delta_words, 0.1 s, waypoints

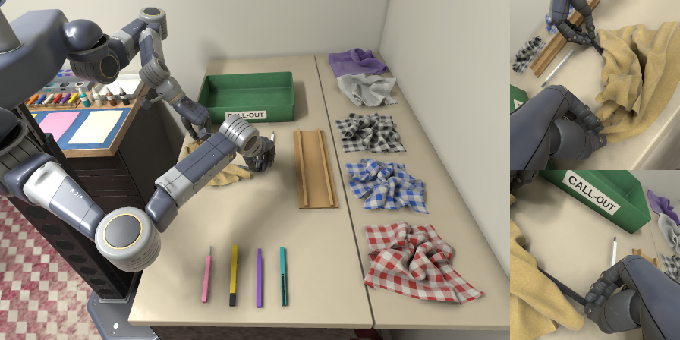R -44 623 656, 0 100 0, 30 0 96, 0, tips 15 42 123, 20 55 125, 4 56 125, -13 51 122, -28 53 109. L -224 626 801, -1 100 1, -93 -1 38, 0, tips 15 -40 125, 19 -52 126, 5 -49 126, -12 -47 122, -28 -49 109. Base. Camera 641, -5 70 72, 100 7 0

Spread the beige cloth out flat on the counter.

R down 5 near 1 tipaway 0t500502500i501499499m500498499r500501500l500501500 L down 3 near 1 tipaway 0t505460477i500522489m500512493r500500500l500500500 B500500500
